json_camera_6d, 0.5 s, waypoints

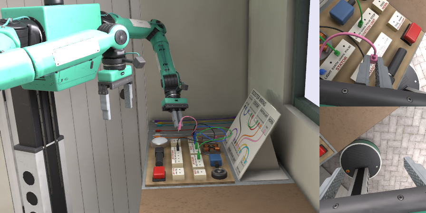R -121 9 1071, 5 96 28, -43 27 -86, 110. L 83 80 1626, 16 92 -35, -91 0 -42, 11. Base. Camera 671, -5 -96 -27
{"right": {"position": [-0.121, 0.009, 1.071], "rotation": [0.903, 0.077, -0.422, -0.427, 0.268, -0.864], "gripper": 0.110}, "left": {"position": [0.083, 0.080, 1.626], "rotation": [0.385, -0.388, -0.837, -0.908, 0.001, -0.418], "gripper": 0.011}, "base": [0.000, 0.000, 0.000]}

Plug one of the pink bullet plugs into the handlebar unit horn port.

{"right": {"position": [-0.121, 0.009, 1.071], "rotation": [0.903, 0.077, -0.422, -0.427, 0.269, -0.864], "gripper": 0.110}, "left": {"position": [0.082, 0.160, 1.608], "rotation": [0.192, -0.494, -0.848, -0.943, 0.148, -0.299], "gripper": 0.000}, "base": [0.000, 0.000, 0.000]}
